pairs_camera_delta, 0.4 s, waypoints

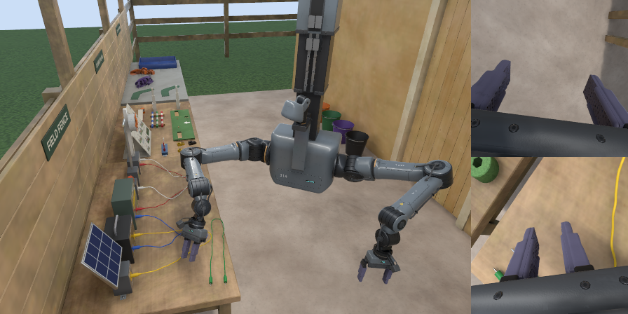R -190 402 1336, -24 97 -4, -84 -19 51, 31. L 560 495 1351, -11 91 40, -99 -10 -4, 94. Base. Camera 1127, 0 -87 -50

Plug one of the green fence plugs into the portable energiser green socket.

R: position x=+86 y=+6 z=+19 rotation rx=+2.5 ry=-23.5 rz=-10.2 | L: position x=+0 y=+0 z=+0 | base forward=+0 left=+0 turn_left=+0.0
